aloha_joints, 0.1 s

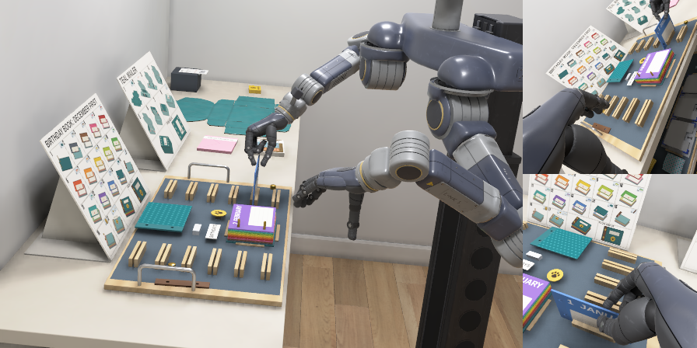R joints 98 88 -115 131 45 -32 79, 381 -244 120, 13 46 -88, 96 -28 -1, 2, tips 15 34 124, 16 59 126, 7 43 74, -10 41 66, -21 39 60. L joints 95 59 -63 104 106 -90 -50, 374 327 206, 14 -21 -97, -54 80 -26, 96, tips 15 12 123, 21 -106 124, 4 -106 125, -13 -107 122, -28 -104 102. Torso joints 559. Base. Camera 835 1600 763, -23 -91 -34, -97 22 7
[1.654, 1.029, -1.092, 1.813, 1.856, -1.574, -0.872, 1.00, 0.015, 0.012, 0.123, 0.021, -0.106, 0.124, 0.004, -0.106, 0.125, -0.013, -0.107, 0.122, -0.028, -0.104, 0.102, 1.718, 1.533, -2.003, 2.288, 0.787, -0.567, 1.379, 0.02, 0.015, 0.034, 0.124, 0.016, 0.059, 0.126, 0.007, 0.043, 0.074, -0.010, 0.041, 0.066, -0.021, 0.039, 0.060, 0.559, 0.000, 0.000, 0.000]

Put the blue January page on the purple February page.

[1.654, 1.029, -1.093, 1.813, 1.856, -1.574, -0.872, 1.00, 0.015, 0.012, 0.123, 0.021, -0.106, 0.124, 0.004, -0.106, 0.125, -0.013, -0.107, 0.122, -0.028, -0.104, 0.102, 1.716, 1.521, -2.007, 2.288, 0.770, -0.580, 1.381, 0.00, 0.015, 0.039, 0.124, 0.017, 0.053, 0.126, 0.007, 0.043, 0.073, -0.010, 0.041, 0.066, -0.021, 0.039, 0.060, 0.559, 0.000, 0.000, 0.000]
